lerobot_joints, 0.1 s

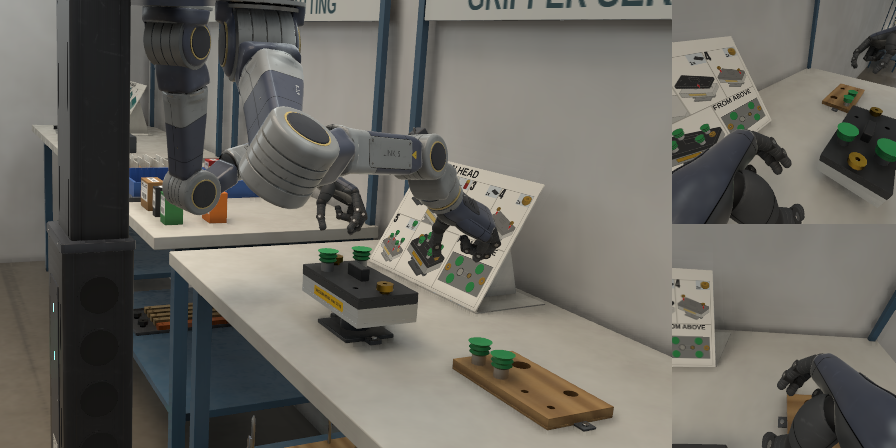R joints 99 64 -112 117 49 -38 57, 429 -258 198, 15 50 -85, 95 -30 0, 52, tips 15 13 124, 24 80 125, 6 80 125, -10 41 66, -22 39 59. L joints 38 16 -20 88 57 -99 -29, 420 162 149, -34 -49 -80, -82 58 0, 44, tips 15 -18 124, 23 -76 125, 6 -76 125, -10 -40 66, -22 -39 60. Torso joints 731. Base. Camera -358 -1336 514, 45 87 -21, 89 -45 6
{"right_j1.pos": 99.3, "right_j2.pos": 64.4, "right_j3.pos": -111.8, "right_j4.pos": 117.0, "right_j5.pos": 48.7, "right_j6.pos": -37.8, "right_j7.pos": 57.2, "right_grip.pos": 54, "right_thumb_x.pos": 15.3, "right_thumb_y.pos": 13.3, "right_thumb_z.pos": 124.3, "right_index_x.pos": 23.7, "right_index_y.pos": 79.6, "right_index_z.pos": 125.2, "right_middle_x.pos": 6.4, "right_middle_y.pos": 80.1, "right_middle_z.pos": 125.0, "right_ring_x.pos": -9.9, "right_ring_y.pos": 40.6, "right_ring_z.pos": 65.7, "right_little_x.pos": -21.5, "right_little_y.pos": 39.2, "right_little_z.pos": 59.2, "left_j1.pos": 37.8, "left_j2.pos": 16.4, "left_j3.pos": -19.9, "left_j4.pos": 87.6, "left_j5.pos": 57.2, "left_j6.pos": -99.0, "left_j7.pos": -29.3, "left_grip.pos": 45, "left_thumb_x.pos": 15.3, "left_thumb_y.pos": -17.5, "left_thumb_z.pos": 124.5, "left_index_x.pos": 23.4, "left_index_y.pos": -76.3, "left_index_z.pos": 125.4, "left_middle_x.pos": 6.4, "left_middle_y.pos": -76.1, "left_middle_z.pos": 125.2, "left_ring_x.pos": -10.0, "left_ring_y.pos": -40.1, "left_ring_z.pos": 65.9, "left_little_x.pos": -21.6, "left_little_y.pos": -38.8, "left_little_z.pos": 59.6, "t1.pos": 730.8, "forward.pos": 0.0, "left.pos": 0.0, "turn_left.pos": 0.0}

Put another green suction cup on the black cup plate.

{"right_j1.pos": 97.3, "right_j2.pos": 73.6, "right_j3.pos": -115.3, "right_j4.pos": 106.8, "right_j5.pos": 70.8, "right_j6.pos": -25.0, "right_j7.pos": 39.3, "right_grip.pos": 54, "right_thumb_x.pos": 15.3, "right_thumb_y.pos": 13.1, "right_thumb_z.pos": 124.3, "right_index_x.pos": 23.7, "right_index_y.pos": 79.5, "right_index_z.pos": 125.2, "right_middle_x.pos": 6.4, "right_middle_y.pos": 80.6, "right_middle_z.pos": 125.0, "right_ring_x.pos": -10.0, "right_ring_y.pos": 40.6, "right_ring_z.pos": 65.4, "right_little_x.pos": -21.3, "right_little_y.pos": 39.3, "right_little_z.pos": 59.2, "left_j1.pos": 37.8, "left_j2.pos": 16.4, "left_j3.pos": -20.0, "left_j4.pos": 87.5, "left_j5.pos": 57.1, "left_j6.pos": -99.0, "left_j7.pos": -29.4, "left_grip.pos": 45, "left_thumb_x.pos": 15.2, "left_thumb_y.pos": -17.6, "left_thumb_z.pos": 124.5, "left_index_x.pos": 24.0, "left_index_y.pos": -76.6, "left_index_z.pos": 124.9, "left_middle_x.pos": 6.3, "left_middle_y.pos": -76.7, "left_middle_z.pos": 125.2, "left_ring_x.pos": -10.1, "left_ring_y.pos": -40.1, "left_ring_z.pos": 65.5, "left_little_x.pos": -21.4, "left_little_y.pos": -38.8, "left_little_z.pos": 59.6, "t1.pos": 731.3, "forward.pos": -0.1, "left.pos": 0.0, "turn_left.pos": 0.0}
